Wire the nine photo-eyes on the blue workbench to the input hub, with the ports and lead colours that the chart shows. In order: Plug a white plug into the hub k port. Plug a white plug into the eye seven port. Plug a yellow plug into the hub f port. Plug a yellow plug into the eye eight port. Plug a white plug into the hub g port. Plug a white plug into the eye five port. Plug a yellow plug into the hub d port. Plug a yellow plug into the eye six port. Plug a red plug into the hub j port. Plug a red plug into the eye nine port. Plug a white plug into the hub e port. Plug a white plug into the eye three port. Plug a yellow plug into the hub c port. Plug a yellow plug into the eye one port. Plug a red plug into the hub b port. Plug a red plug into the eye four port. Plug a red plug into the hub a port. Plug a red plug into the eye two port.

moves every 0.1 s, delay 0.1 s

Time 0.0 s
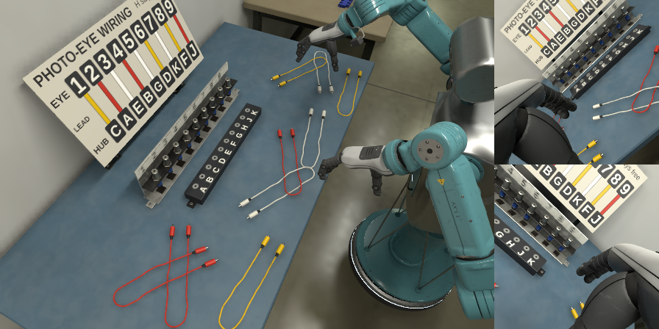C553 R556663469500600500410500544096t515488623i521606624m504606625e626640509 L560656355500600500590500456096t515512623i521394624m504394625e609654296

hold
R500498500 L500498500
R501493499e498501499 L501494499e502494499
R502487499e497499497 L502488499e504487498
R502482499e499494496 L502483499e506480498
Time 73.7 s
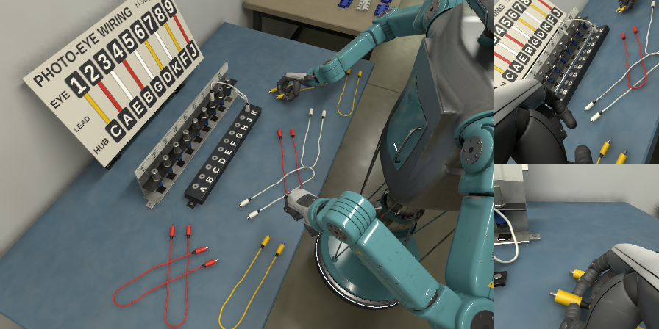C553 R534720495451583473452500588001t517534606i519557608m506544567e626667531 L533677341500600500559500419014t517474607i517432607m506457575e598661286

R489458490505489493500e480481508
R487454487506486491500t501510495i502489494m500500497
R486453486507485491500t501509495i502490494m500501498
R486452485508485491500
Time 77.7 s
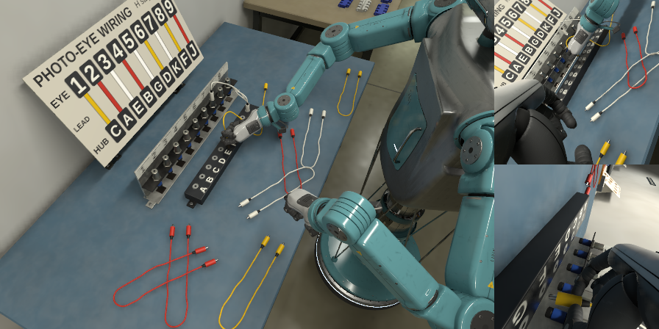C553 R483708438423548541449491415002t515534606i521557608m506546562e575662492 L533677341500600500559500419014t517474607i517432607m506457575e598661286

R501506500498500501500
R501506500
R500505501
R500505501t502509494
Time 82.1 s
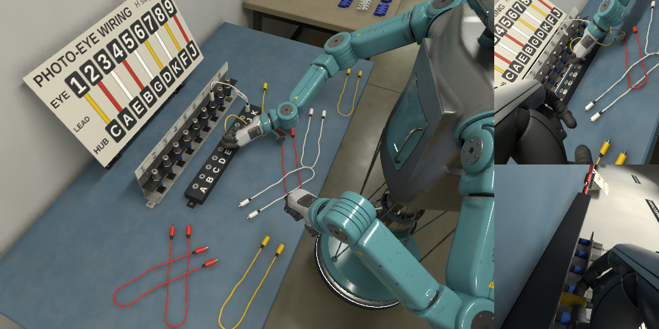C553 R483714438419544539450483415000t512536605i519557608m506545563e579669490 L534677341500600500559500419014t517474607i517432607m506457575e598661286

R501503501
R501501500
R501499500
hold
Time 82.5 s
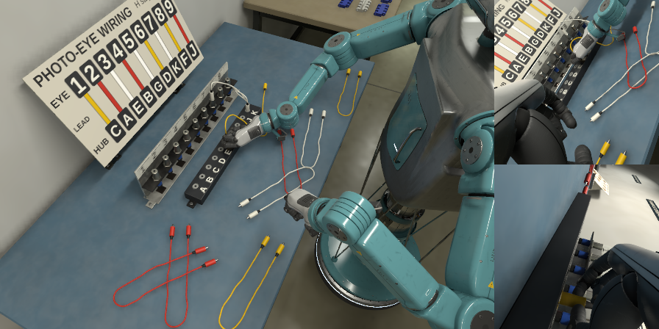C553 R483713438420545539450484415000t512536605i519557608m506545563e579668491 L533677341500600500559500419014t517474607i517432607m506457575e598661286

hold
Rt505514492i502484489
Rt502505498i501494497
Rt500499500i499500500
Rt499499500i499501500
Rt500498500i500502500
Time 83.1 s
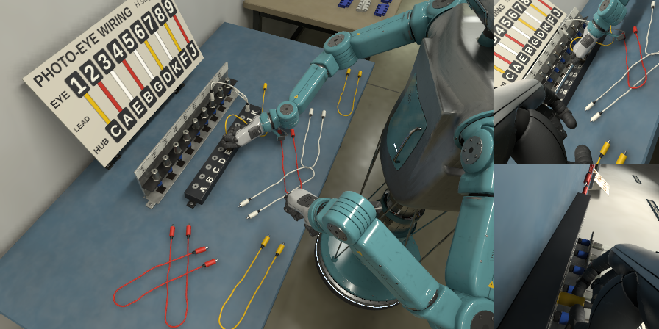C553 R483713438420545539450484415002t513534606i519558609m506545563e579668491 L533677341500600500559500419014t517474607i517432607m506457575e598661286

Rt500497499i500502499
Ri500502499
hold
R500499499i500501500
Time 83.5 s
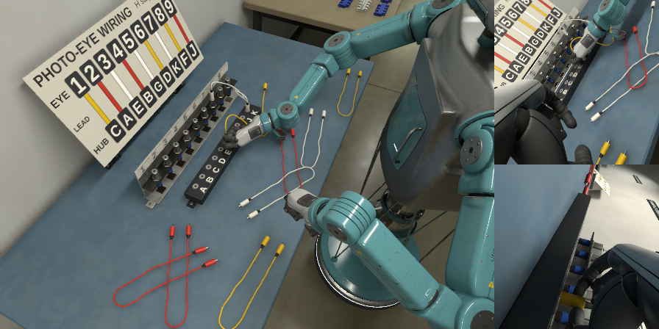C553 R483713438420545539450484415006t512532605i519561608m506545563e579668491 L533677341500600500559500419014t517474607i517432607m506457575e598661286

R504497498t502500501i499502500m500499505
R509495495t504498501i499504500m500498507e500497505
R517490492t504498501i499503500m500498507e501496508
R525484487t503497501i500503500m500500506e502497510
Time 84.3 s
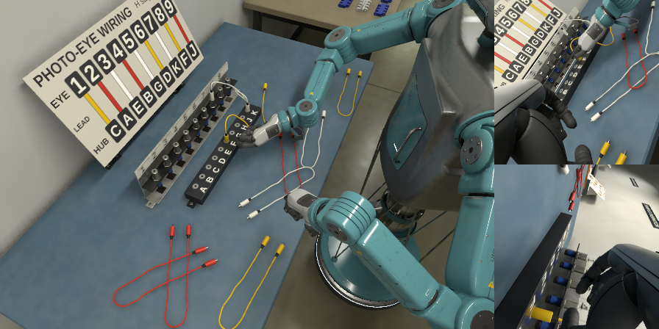C553 R500703430420545539450484415013t517527606i517567608m506543573e580666497 L533677341500600500559500419014t517474607i517432607m506457575e598661286

R516479519492509486500e500486518
R508482533489512481500e502481524
R504484541486513479500e506480528
R504487544484513480500e510481530
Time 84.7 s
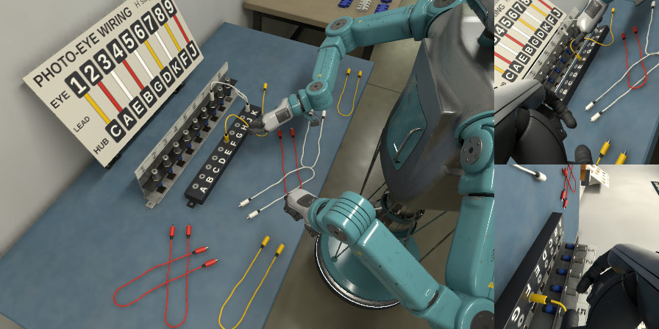C553 R508695440438567541435486425014t517526606i517567608m506544574e582659507 L533677341500600500559500419014t517474607i517432607m506457575e598661286

R504490547483514481500e514482532
R504494550482514481500
R504497553481514483500
R505498554480515484500
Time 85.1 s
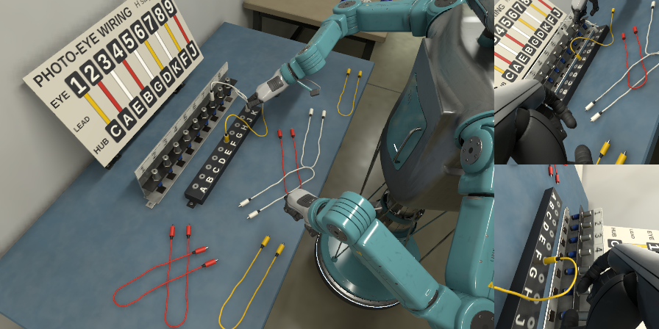C553 R511692460468590530418490443014t517526606i517567608m506544574e590652521 L533677341500600500559500419014t517474607i517432607m506457575e598661286

R506500554478515485500
R506500554477515487500
R507500554477515488500
R507501554477515490500e528489519
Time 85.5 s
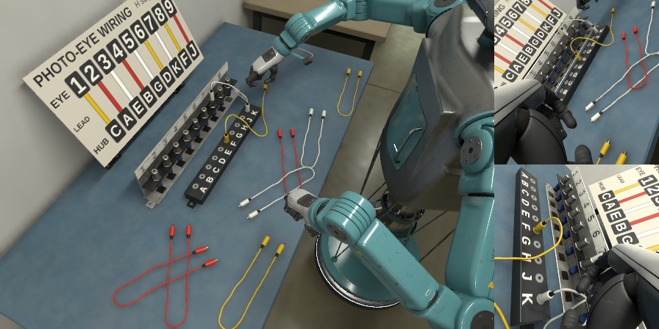C553 R514692483492600502406493466014t517526606i517567608m506544574e603648532 L533677341500600500559500419014t517474607i517432607m506457575e598661286

R507506553477514492500
R507512551478514493500
R507522548480513495500
R507532545482511497500
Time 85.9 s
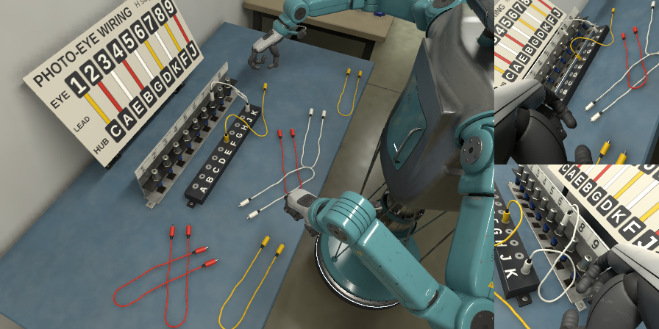C553 R518696504501595470401497489014t517526606i517567608m506544574e613647537 L533677341500600500559500419014t517474607i517432607m506457575e598661286

R508537544483511498500
R507536541484510498500
R506528532488508499500
R504519521492506500500
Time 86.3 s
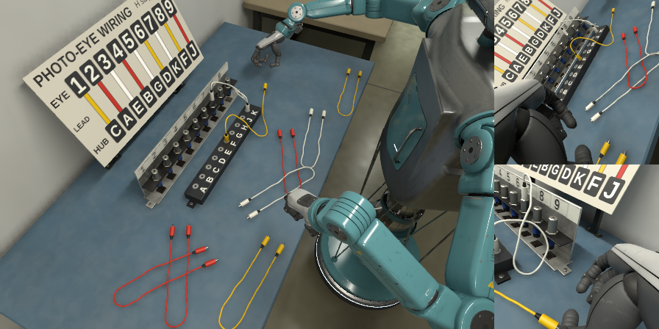C553 R521710522497585447400499504014t517526606i517567608m506544574e614655534 L533677342500600500559500419014t517474607i517432607m506457575e598661286

R502510511496503500500
hold
hold
hold
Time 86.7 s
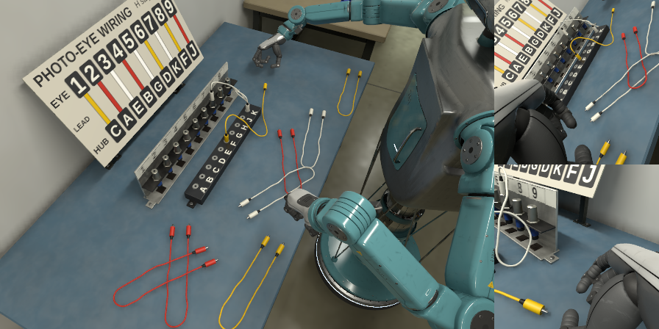C553 R521714526495582443400500508014t517526606i517567608m506544574e614657533 L533677341500600500559500419014t517474607i517432607m506457575e598661286

hold
R504492496503496500500
R510482491507492500500
R519471485511487500500
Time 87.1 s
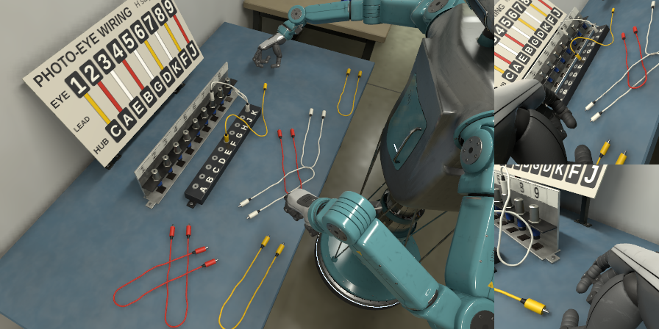C553 R523711525497584445400499504014t517526606i517567608m506544574e616654535 L533677342500600500559500419014t517474607i517432607m506457575e598661286

R527464479515482501500
R533464475517479502500
R536466472517478503500
R538467471517478504500
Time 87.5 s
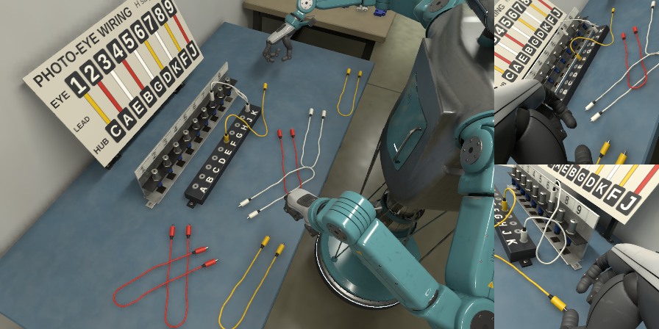C553 R535697516507594467403499478014t517526606i517567608m506544574e627641542 L533677341500600500559500419014t517474607i517432607m506457575e598661286

R538468471516478506500
R538468472515480507500
R536469474513482506500
R528474480509486505500
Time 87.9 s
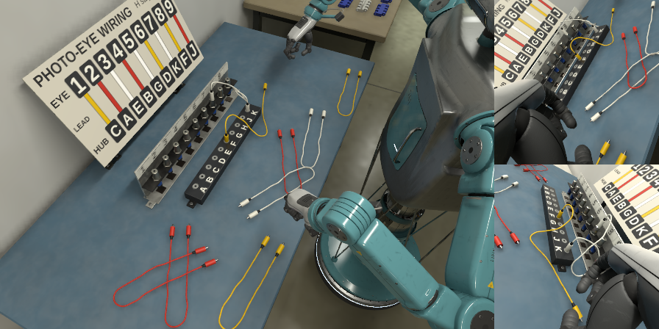C553 R549685506504599490412499452014t517526606i517567608m506544574e636632544 L533677341500600500559500419014t517474607i517432607m506457575e598661286

R518482487505491503500
R509491493502495501500
hold
hold
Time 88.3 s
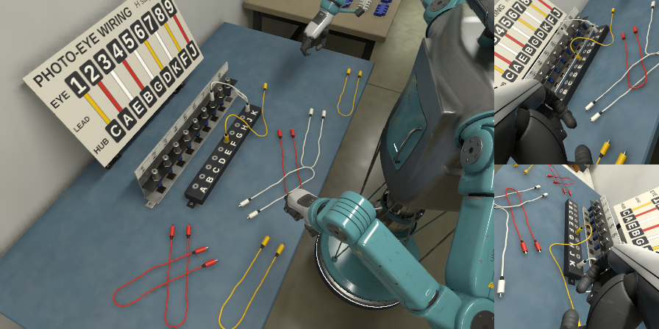C553 R558677500500600500420500440014t517526606i517567608m506544574e642626544 L533677341500600500559500419014t517474607i517432607m506457575e598661286

hold
B500499497
B500496488
B500491474
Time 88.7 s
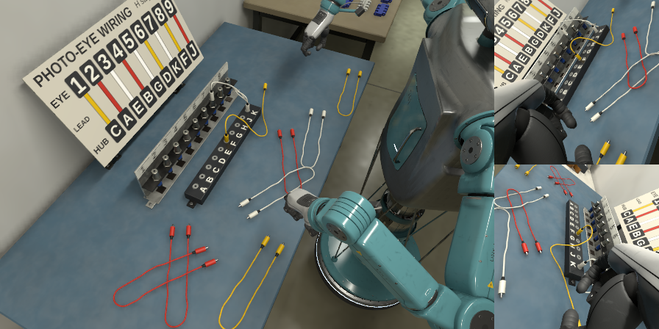C553 R559677501500600500420500440014t517526606i517567608m506544574e644626545 L533677342500600500558500419014t517474607i517432607m506457575e597661287

B500486461
B500483451
B500480442
B499478434
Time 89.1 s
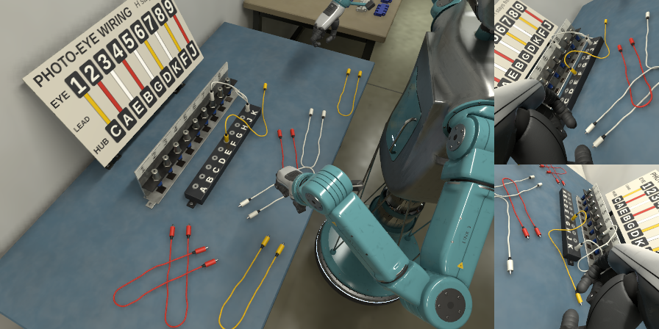C553 R573677518500600500413500451014t517526606i517567608m506544574e666626550 L527677364500600500547500412014t517474607i517432607m506457575e581661303

B499476429
B499475428
B499475429
B499477432
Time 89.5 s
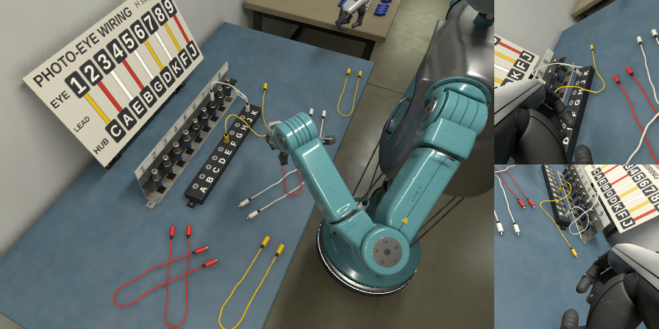C553 R601677541500600500404500471014t517526606i517567608m506544574e699626552 L522677401500600500526500404014t517474607i517432607m506457575e562661330

B499479437
B500481445
B500484454
B500489466
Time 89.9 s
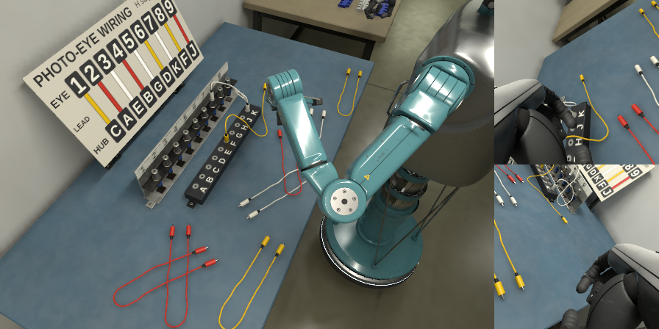C553 R629677555500600500401500490014t517526606i517567608m506544574e726626548 L525677432500600500508500400014t517474607i517432607m506457575e551661353

B500493479
hold
hold
hold
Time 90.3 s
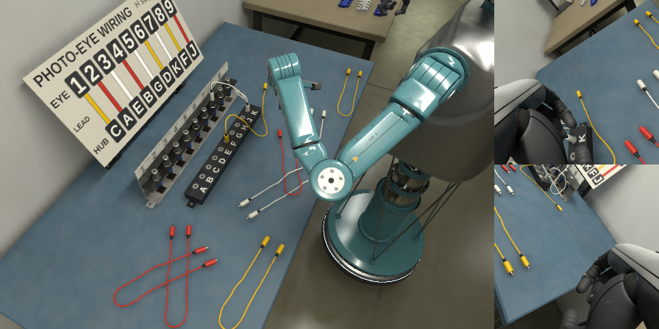C553 R638677558500600500400500495014t517526606i517567608m506544574e731626547 L527677441500600500503500400014t517474607i517432607m506457575e549661358

hold
hold
L499503506500495498500
L497508512500489495500
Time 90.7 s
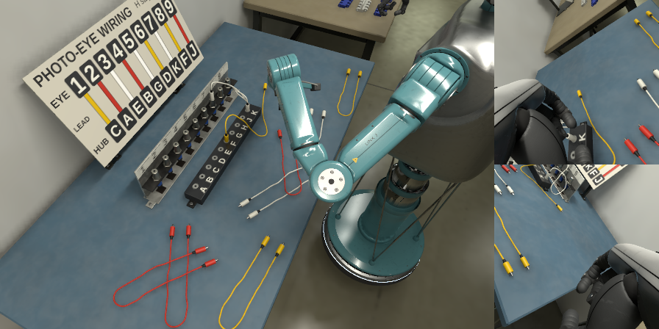C553 R637677558500600500400500495014t517526606i517567608m506544574e731626547 L527677441500600500504500400014t517474607i517432607m506457575e549661359

L495513520501482493500
L494516527503477491500
L494516531504474489500
L494514534505473489500
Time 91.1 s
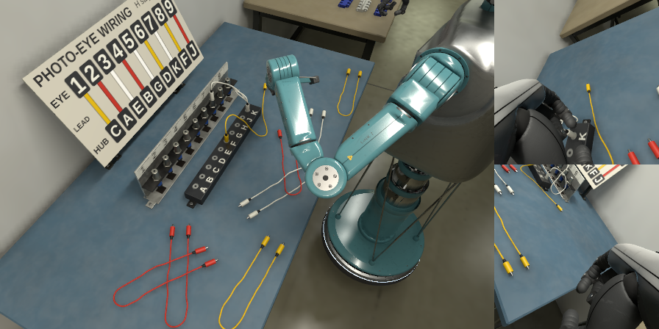C553 R637677558500600500400500495014t517526606i517567608m506544574e731626547 L526683451512599504532500405014t517474607i517432607m506457575e548667366

L493512536506472490500
L493510537507472491500e506524532
L494510537508472492500e509525533
L494510537509473493500e512524533
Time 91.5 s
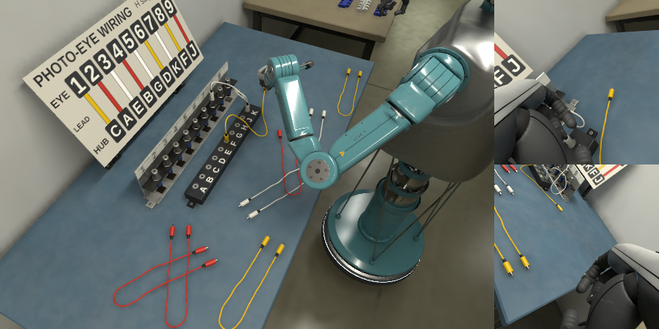C553 R637677558500600500400500495014t517526606i517567608m506544574e731626547 L523688467523595520567500426014t517474607i517432607m506457575e550677380

L494511536509473493500
L495514535510473494500
L496523533509476496500
L496533531508479498500
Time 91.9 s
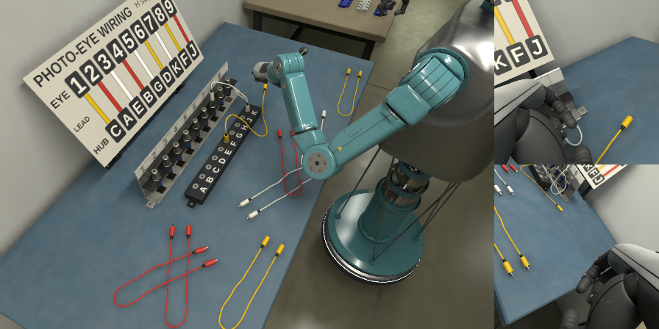C553 R637677558500600500400500495014t517526606i517567608m506544574e731626547 L521693483520589541591499457014t517474607i517432607m506457575e558686394

L497540530508481498500
L497542527507483499500
L498534521505487500500
L499524514504491500500
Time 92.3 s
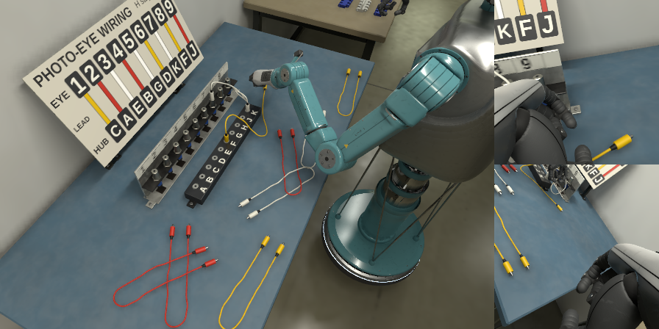C553 R637677558500600500400500495014t517526606i517567608m506544574e731626547 L519710496510583554598499482014t517474607i517432607m506457575e569694404

L500513507
hold
hold
hold
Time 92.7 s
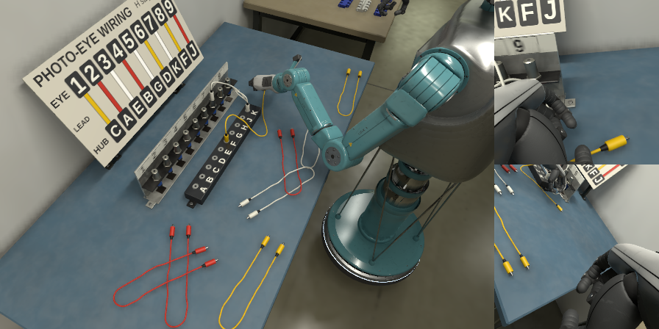C553 R637677558500600500400500495014t517526606i517567608m506544574e731626547 L519714499507582557599500488014t517474607i517432607m506457575e572695405

hold
hold
L499500499
L498500499
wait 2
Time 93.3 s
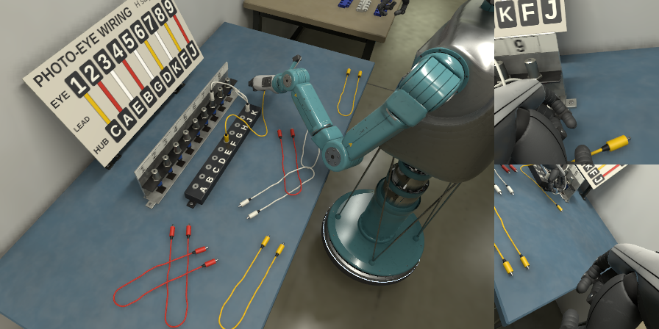C553 R637677558500600500400500495014t517526606i517567608m506544574e731626547 L518714499507582557599500488014t517474607i517432607m506457575e572694405

hold
L501503504
L502507510
L502511517e499498511
L502515522e493495512
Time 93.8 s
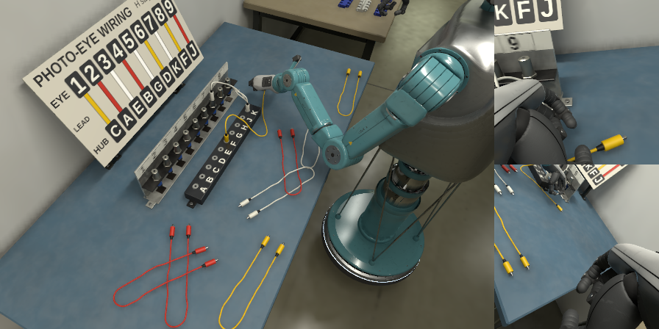C553 R637677558500600500400500495014t517526606i517567608m506544574e731626547 L519717503507582557599500488014t517474607i517432607m506457575e572694408

L502517521e494495512
L502517517e495496510
L502515512e495496506
L501512506e496497502
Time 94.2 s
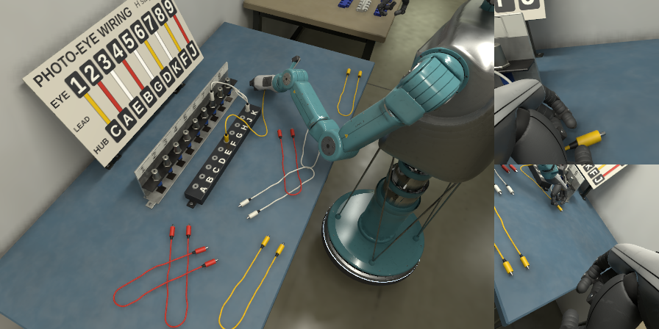C553 R637677558500600500400500495014t517526606i517567608m506544574e731626547 L520724511507582557599500488014t517474607i517432607m506457575e569692413

L500508502
L500504501
L500502501
hold
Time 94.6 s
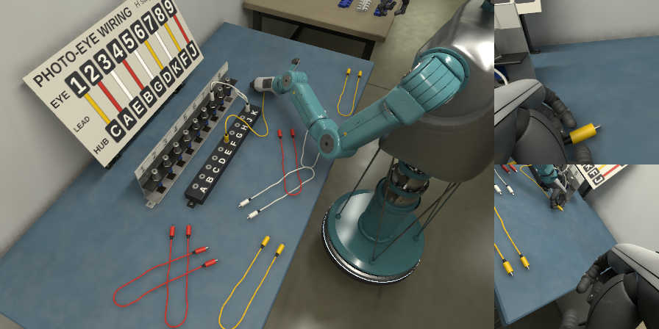C553 R637677558500600500400500495014t517526606i517567608m506544574e731626547 L520726511507582557599500488014t517474606i517432607m506457574e569692413

L500502500
hold
Lm499500500
hold
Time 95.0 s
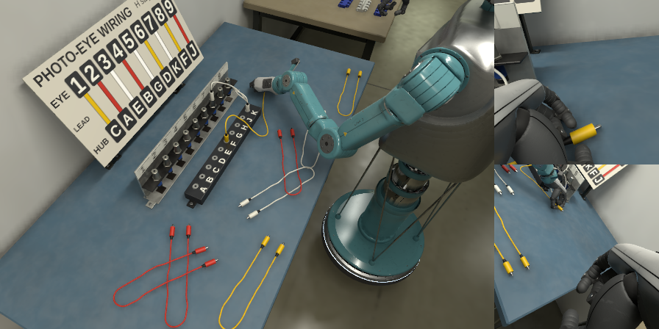C553 R637677558500600500400500495014t517526606i517567608m506544574e731626547 L519726511507582557599500488014t517474606i517432607m506457574e569692413

L500501500t500497500i500502500
Lt500495500i500505500
Lm501500500
Li501505500
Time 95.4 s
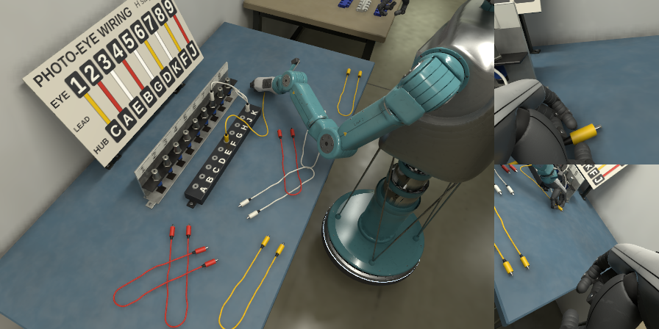C553 R637677558500600500400500495014t517526606i517567608m506544574e731626547 L519726511507582557599500488009t518470606i518436608m506457574e569692413

Li501505500
Lt500499500i501505500
Lt500498500i500505500
Lt500497500i500505500
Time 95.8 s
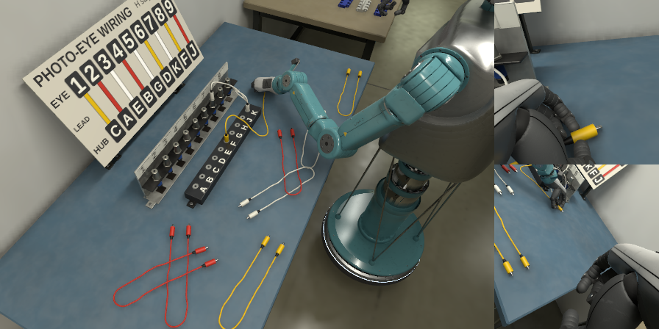C553 R637677558500600500400500495014t517526606i517567608m506544574e731626547 L519726511507582557599500488004t518468606i519441608m507457574e569692413

Lt500498499i500503499
Lt501489494i502511494m500500498
Lt502480489i504517488m500500497
Lt502480489i504518488m500500497
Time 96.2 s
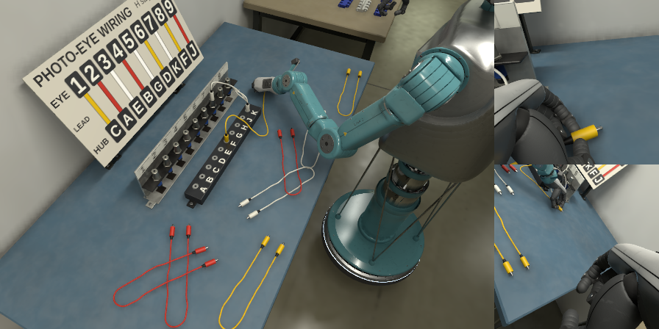C553 R637677558500600500400500495014t517526606i517567608m506544574e731626547 L519726511507582557599500488001t518466606i519443607m507457572e569692413

L501499500t501484492i503514491m500500497
L500495500t501489495i502511494m500500497
L500490500t501491496i502509495m500500497
L499481500498501501500m500500497
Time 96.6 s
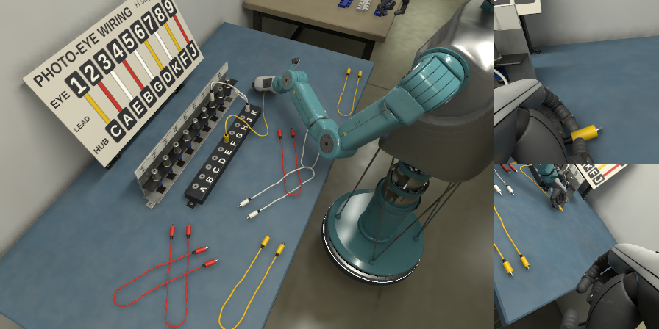C553 R637677558500600500400500495014t517526606i517567608m506544574e731626547 L520724511507582557599500488001t518466606i518443608m507457569e568692413

L498473500494502501500m500500497
L496469499486503502500
L495468499479505503500m500500497
L494467498474506505500t501488494i501512493
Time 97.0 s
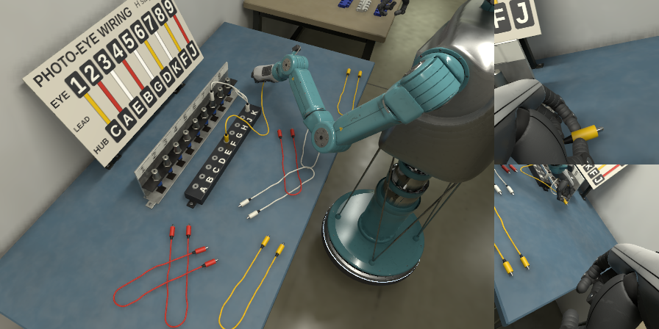C553 R637677558500600500400500495014t517526606i517567608m506544574e731626547 L518712510506591540599500483001t518466606i520443608m507457565e562686419

L494467497471506506500t502486493i502514492m500499498
L494467498470506506500t502484491i500515490
L493468498471506507500t504482489i499517489m500499499
L493470497472507508500t504480487i503518487
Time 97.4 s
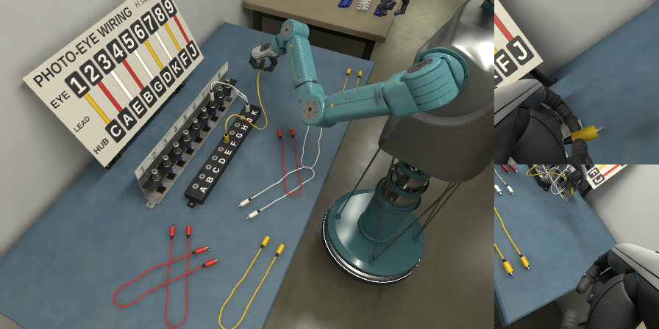C553 R637677558500600500400500495014t517526606i517567608m506544574e731626547 L515698507499600498597501474001t517466606i519444608m507456563e554672433

L493474496473509509500t504481488i504518488
L492483493477514509500t503485491i503514491m500499499
L490491491481519509500t502489494i502511494m500499498e488489495
L489497488484522509500t502491495i502509495m500499499e485496484
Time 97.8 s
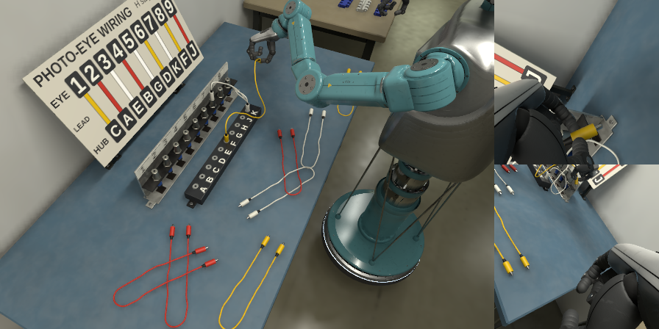C553 R637677558500600500400500495014t517526606i517567608m506544574e731626547 L511690503481592465589502454001t518466606i518443608m507455562e550663438

L489500487486524510500
L489502487487525511500m500500501
L489502486488524512500
L489503485490524513500
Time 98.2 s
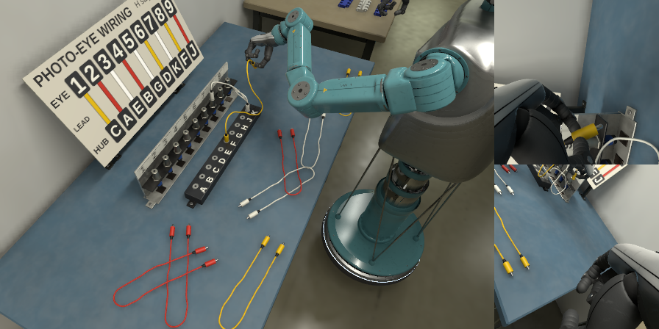C553 R637677558500600500400500495014t517526606i517567608m506544574e731626547 L505690497452578460566503425002t519466606i519443608m507454562e544664426

L489503485491524514500
L489502485492524514500
L488502484494525515500
L487501482496525515500
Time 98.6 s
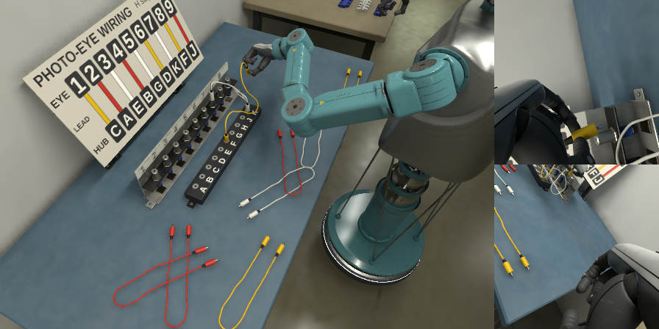C553 R637677558500600500400500495014t517526606i517567608m506544574e731626547 L499690491424560475534504406002t519466606i519443608m507454562e538664408

L485501480498525513500t500490495i501511493m500501500e490486446
L481498477500527508500t501488494i502513492
L476495476501527503500t501486493i503514491
L475496481501521501500t501484491i503516489
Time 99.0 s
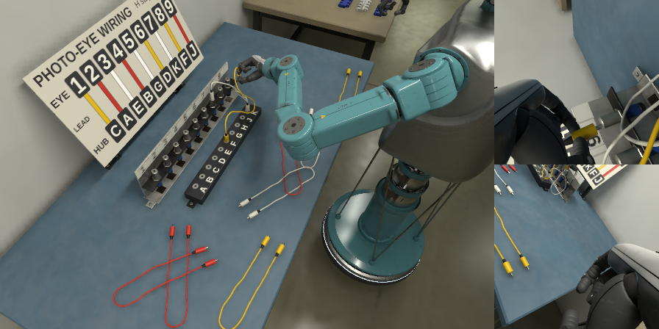C553 R637677558500600500400500495014t517526606i517567608m506544574e731626547 L490689483413549507494505400001t519466606i519443608m507455562e535656384

L474498489501514500500t502482490i504518488
L474500498
L476502503t501486493i502514491m500499499
L482503504t500491496i502510494
